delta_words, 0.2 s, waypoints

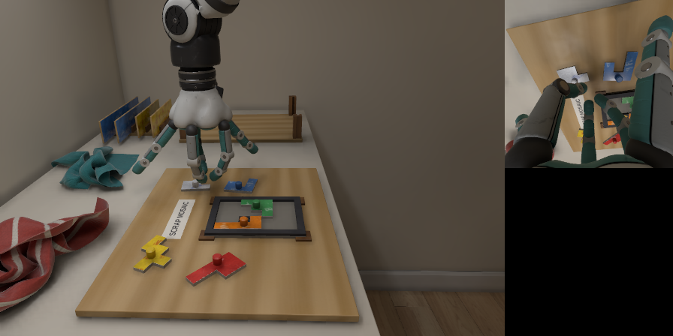R -89 264 588, 1 100 -1, 41 -1 -91, 19, tips 0 -18 147, 110 -35 132, 10 14 147, -10 14 147, -111 -36 131. Camera 322, -1 40 91, 100 2 0

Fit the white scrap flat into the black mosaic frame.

R left 19 down 1 away 15 ccw 3 open 1t500501500i503499497m501501500r500500500l498499498
